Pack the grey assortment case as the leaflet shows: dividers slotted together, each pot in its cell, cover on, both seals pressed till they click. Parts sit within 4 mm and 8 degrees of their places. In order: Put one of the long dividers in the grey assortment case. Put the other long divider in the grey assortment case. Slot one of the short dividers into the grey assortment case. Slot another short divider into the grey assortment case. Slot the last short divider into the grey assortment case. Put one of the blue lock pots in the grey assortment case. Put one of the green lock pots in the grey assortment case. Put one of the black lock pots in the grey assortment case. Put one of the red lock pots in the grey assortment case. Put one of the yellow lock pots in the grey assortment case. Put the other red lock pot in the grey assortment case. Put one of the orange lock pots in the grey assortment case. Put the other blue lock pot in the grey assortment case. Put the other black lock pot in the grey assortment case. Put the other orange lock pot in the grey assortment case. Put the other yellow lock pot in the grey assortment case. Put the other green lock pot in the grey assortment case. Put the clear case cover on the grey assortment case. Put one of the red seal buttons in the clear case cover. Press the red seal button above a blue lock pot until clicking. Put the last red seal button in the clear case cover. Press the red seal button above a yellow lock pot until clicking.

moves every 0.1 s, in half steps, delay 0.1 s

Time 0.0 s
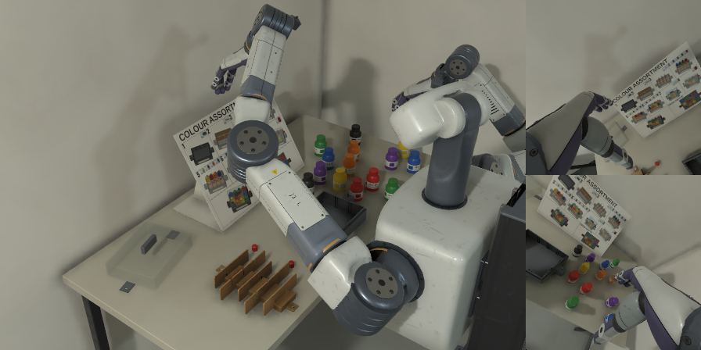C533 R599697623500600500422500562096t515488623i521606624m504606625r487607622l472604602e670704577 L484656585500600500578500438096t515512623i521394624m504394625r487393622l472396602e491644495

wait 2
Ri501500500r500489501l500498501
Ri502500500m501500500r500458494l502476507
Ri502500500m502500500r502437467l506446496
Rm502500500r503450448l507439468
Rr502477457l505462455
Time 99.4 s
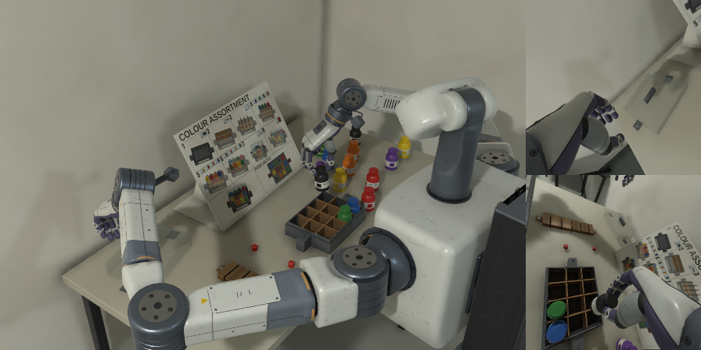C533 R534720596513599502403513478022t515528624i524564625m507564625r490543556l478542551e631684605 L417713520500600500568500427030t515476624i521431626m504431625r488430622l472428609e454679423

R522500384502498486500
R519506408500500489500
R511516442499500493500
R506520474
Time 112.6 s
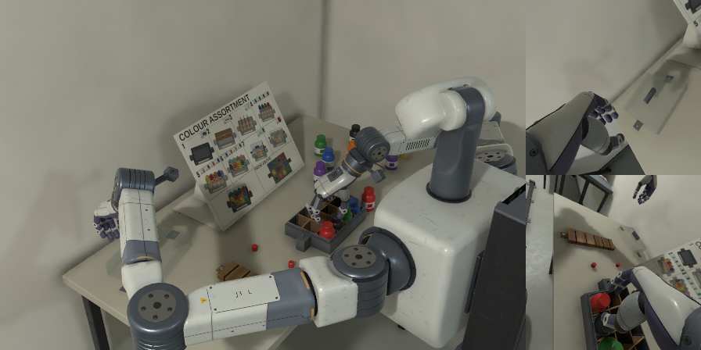C533 R539735570498600500402498481043t515518624i524576625m506576625r490540561l478540555e642691602 L417713520500600500568500427030t515476624i521431626m504431625r488430622l472428609e454679423

R560486594498516499500r500500502l501499504e589466474
R567498604498518499500r500500502l500500502
R569500606500518500500r500500502
R567502604501518498500r500500502l500500501
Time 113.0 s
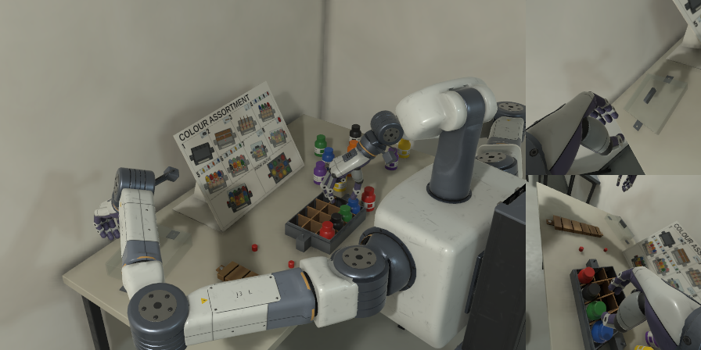C533 R551733589498600500400498492042t515518624i524575626m507576625r490540563l478539559e658686596 L417713520500600500568500427030t515476624i521431626m504431625r488430622l472428609e454679423

R567502604501518498500r500500502
R567500604501518498500r500500502
R567500604500518500500
R566500603500518500500
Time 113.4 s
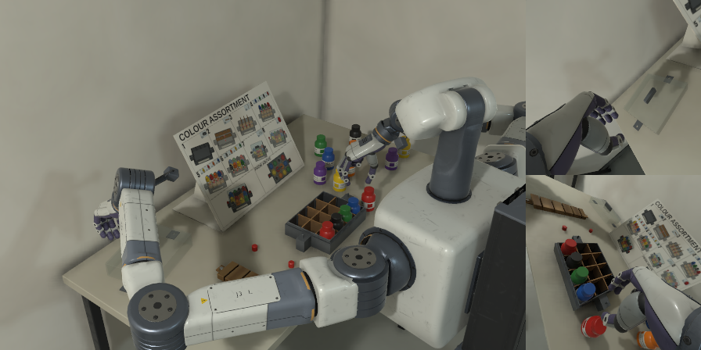C533 R564733609499600500400499504042t515518624i524575626m507576625r490540566l479539560e668683590 L417713520500600500568500427030t515476624i521431626m504431625r488430622l472428609e454679423

R567500606500520500500
R567500606501520498500
R567500604501518498500
R566500603501518498500
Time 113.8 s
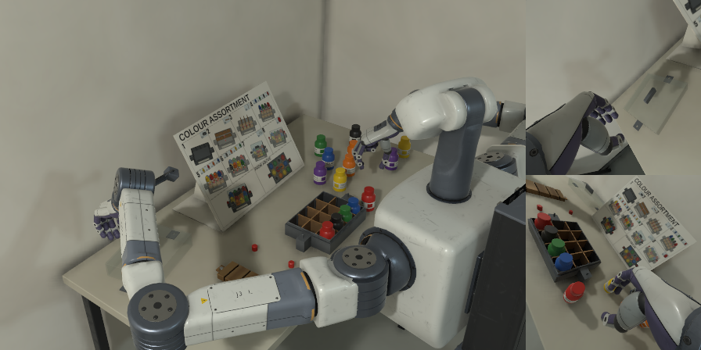C533 R575733626499600500401499515042t515518624i524575626m507576625r490540566l479539560e672682587 L417713520500600500568500427030t515476624i521431626m504431625r488430622l472428609e454679423

R567500604501518498500
R567500604501520498500
R566500603500518500500
R566500603500518500500
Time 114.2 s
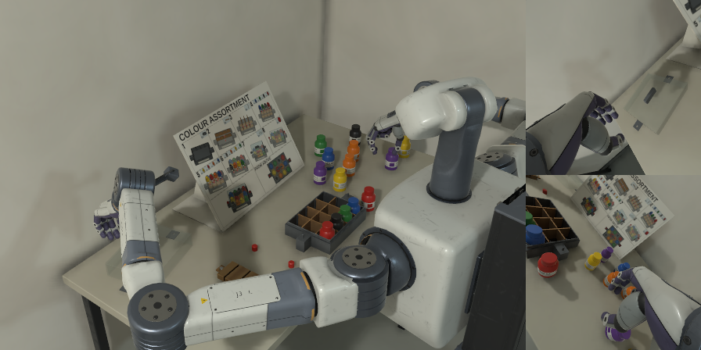C533 R589733648499600500404499528042t515518624i524575626m507576625r490540566l479539560e672682587 L417713520500600500568500427030t515476624i521431626m504431625r488430622l472428609e454679423

R567500604500518500500
R567500604501520498500e474502522
R566502603501518498500
R562504597501518498500
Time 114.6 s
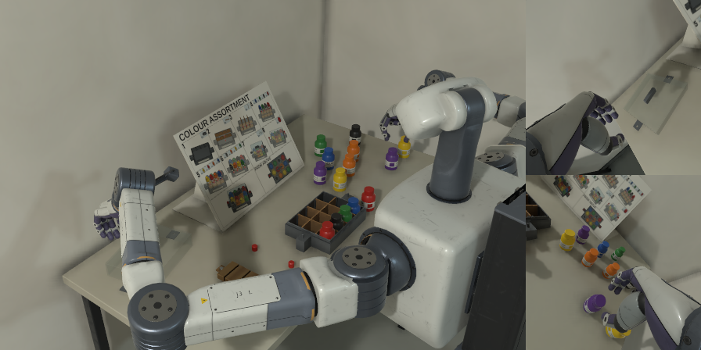C533 R602733668499600499408500540042t515518624i524575626m507576625r490540566l479539560e666683591 L417713520500600500568500427030t515476624i521431626m504431625r488430622l472428609e454679423

R554512585501516498500
R537522557
R517526527
R504522506
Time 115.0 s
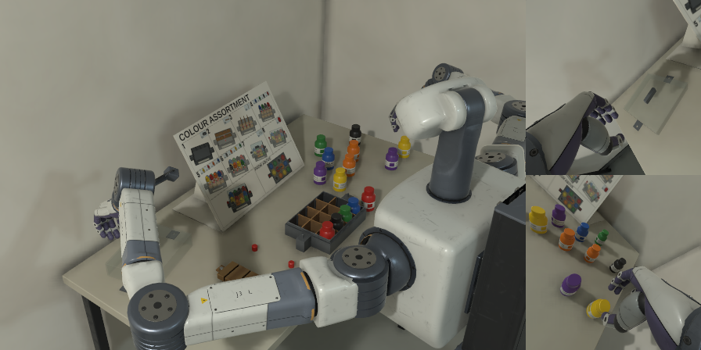C533 R609736680500600499411500546042t515518624i524575626m507576625r490540566l479539560e660685595 L417713520500600500568500427030t515476624i521431626m504431625r488430622l472428609e454679423

R501512503
R500506500
R500502500500502500500
hold
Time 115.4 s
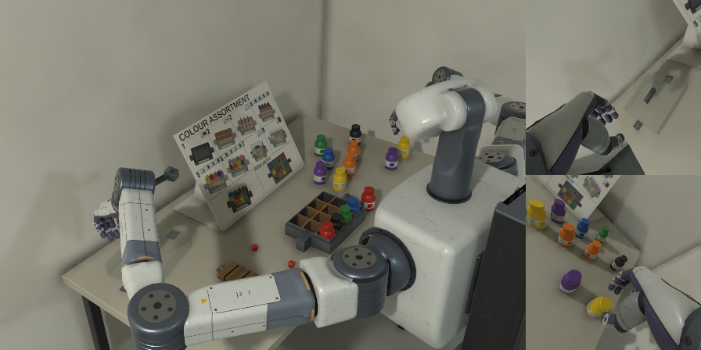C533 R610738680500600500411500546042t515518624i524575626m507576625r490540566l479539560e659686595 L417713520500600500568500427030t515476624i521431626m504431625r488430622l472428609e454679423

R500500500
hold
R500504500t500505500i500495500m500496500
R502508501
R502516501t500505500i500494500m500496500
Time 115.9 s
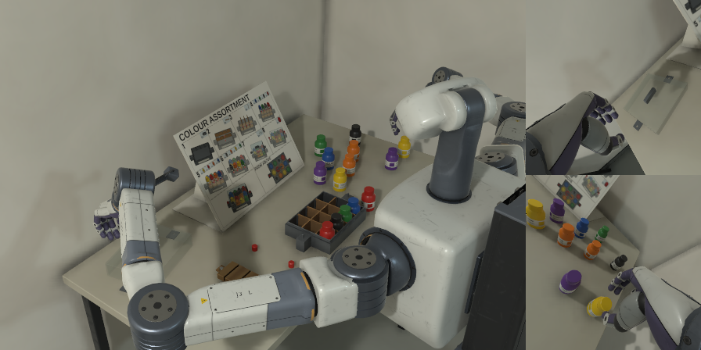C533 R610738680500600500412500547038t515520624i524573626m507574625r490540566l479539560e659686595 L417713520500600500568500427030t515476624i521431626m504431625r488430622l472428609e454679423

R502526501t500504500i500494500m500496500
R502528501t500504500i500494500m500496500
R502524501t500504500i500494500m500496500
R500514500t500504500i500494500m500496500
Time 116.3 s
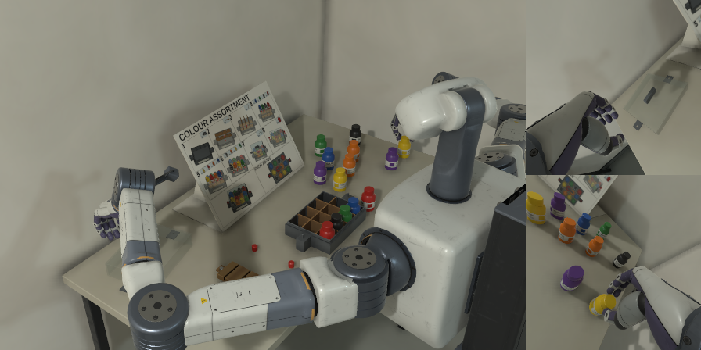C533 R610743680500600499412500547026t515525624i524565626m507568625r490540566l479539560e659687595 L417713520500600500568500427030t515476624i521431626m504431625r488430622l472428609e454679423

Rt500499500i500499500m500496500
Rm500496500
Rm500495500
Rt500503499i499497499m499500500
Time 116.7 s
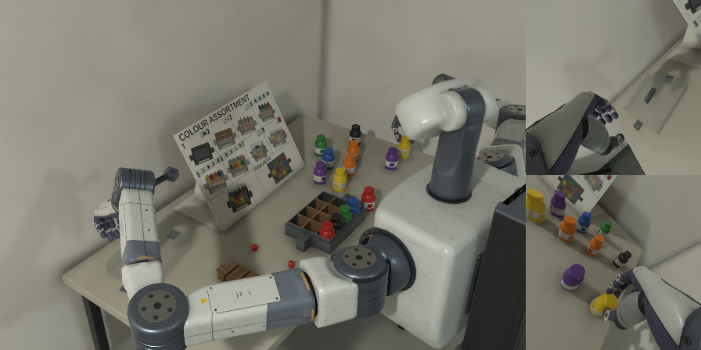C533 R610744680500600500412500547025t515524625i524564626m507564625r490540566l479539560e659688595 L417713520500600500568500427030t515476624i521431626m504431625r488430622l472428609e454679423

R500502500t501509498i499495498m500499499r500500499l500500499
Rt501513497i499493498m500498498r500500497l501500497
Rm500496499
Rm500496499r500500497
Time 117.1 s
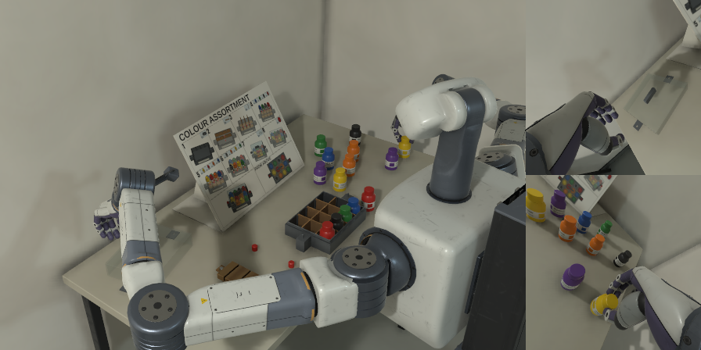C533 R610744680500600500412500547022t514526624i524563625m506564625r490540564l479539558e659688595 L417713520500600500568500427030t515476624i521431626m504431625r488430622l472428609e454679423

R500498500t501510498r500500497l501500498
R500488500l500500498
R500472500r500500497l500500498
R500442500r500500497l500500498
